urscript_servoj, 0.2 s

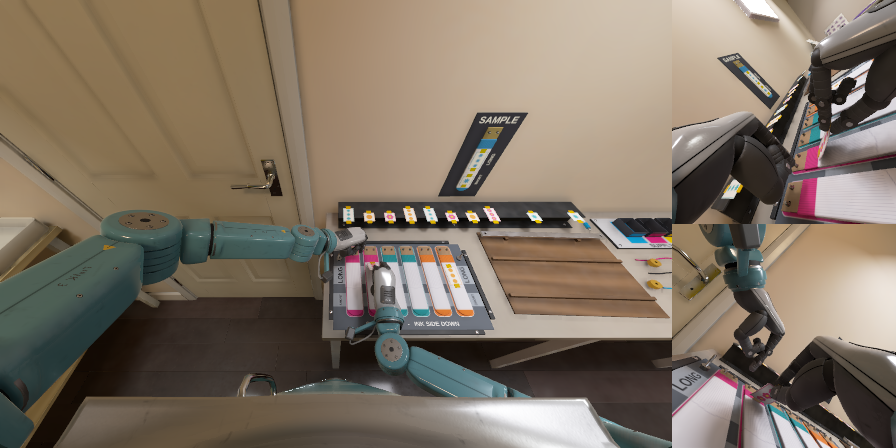R joints 7 25 -64 98 103 66 -72, 419 -112 60, 77 0 -64, 64 -12 76, 0, tips 15 38 124, 17 50 125, 6 44 66. L joints 68 15 -109 76 -5 -10 82, 488 -72 55, 19 -32 -93, -48 79 -37, 0, tips 21 -44 80, 17 -48 124, 6 -44 75. Torso joints 424. Base. Head 0 50. Camera 111 0 627, 64 0 -77, 0 -100 0
servoj([0.1247, 0.4418, -1.1134, 1.7113, 1.7941, 1.1549, -1.2618]) # right
rq_move(255) # right
set_thumb([0.015, 0.038, 0.124]) # right
set_index([0.017, 0.050, 0.125]) # right
set_middle([0.006, 0.044, 0.066]) # right
servoj([1.1946, 0.2693, -1.9081, 1.3265, -0.0945, -0.1692, 1.4257]) # left
rq_move(255) # left
set_thumb([0.021, -0.044, 0.080]) # left
set_index([0.017, -0.048, 0.124]) # left
set_middle([0.006, -0.044, 0.075]) # left
set_torso([0.424])
set_base([0.000, 0.000, 0.0000])
set_head([0.0013, 0.8724])

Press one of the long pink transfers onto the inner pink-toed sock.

servoj([0.1093, 0.4395, -1.1226, 1.6926, 1.7699, 1.1637, -1.2349]) # right
set_thumb([0.016, 0.042, 0.123]) # right
set_index([0.017, 0.049, 0.124]) # right
servoj([1.1834, 0.2462, -1.8962, 1.2753, -0.1044, -0.1306, 1.4172]) # left
set_index([0.017, -0.047, 0.125]) # left
set_middle([0.006, -0.044, 0.074]) # left
set_head([0.0001, 0.8711])
